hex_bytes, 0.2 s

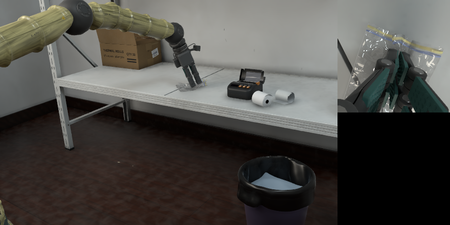R 82 447 1613, 34 94 7, 18 1 -98, 2. Camera 892, -2 34 94, 100 7 0

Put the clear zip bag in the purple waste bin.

81E80F770800800800FFF
